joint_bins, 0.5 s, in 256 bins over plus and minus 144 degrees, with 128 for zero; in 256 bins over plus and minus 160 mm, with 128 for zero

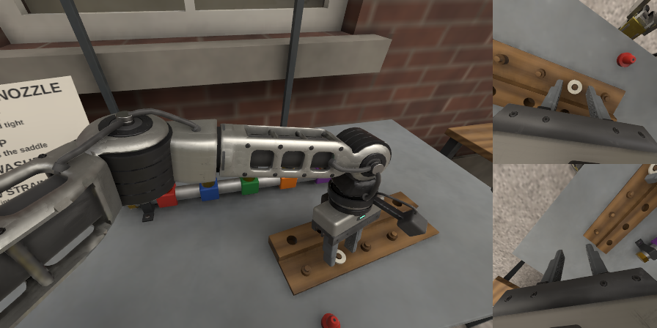R joints 91 94 -75 110 -84 105 -139, 320 -460 989, 0 0 -100, 41 91 0, 42. L joints 86 -20 -97 68 -81 79 -69, 313 -199 857, -18 -8 -98, -41 91 0, 45. Torso joints 366. Base. Camera 124 -7 1248, 76 -6 -65, -8 -100 0

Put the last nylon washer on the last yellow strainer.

128 128 128 128 128 128 128 97 128 128 128 128 128 128 128 104 128 128 128 128
